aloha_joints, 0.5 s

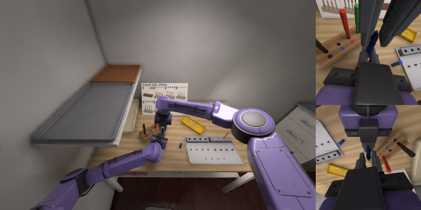R joints 102 9 68 73 -46 -89 -90, 544 3 941, 0 0 -100, 7 100 0, 20. L joints 34 27 112 108 -32 75 -136, 545 3 872, 84 -21 -50, -24 -97 0, 11. Torso joints 767. Base. Camera 135 6 1492, 76 5 -65, 7 -100 0
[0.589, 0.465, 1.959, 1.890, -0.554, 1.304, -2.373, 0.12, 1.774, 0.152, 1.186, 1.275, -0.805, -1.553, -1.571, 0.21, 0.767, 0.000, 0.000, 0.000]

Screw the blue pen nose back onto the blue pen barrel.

[0.589, 0.465, 1.959, 1.890, -0.554, 1.305, -2.373, 0.00, 1.630, 0.192, 1.392, 1.274, -0.940, -1.721, -2.678, 0.21, 0.767, 0.000, 0.000, 0.000]
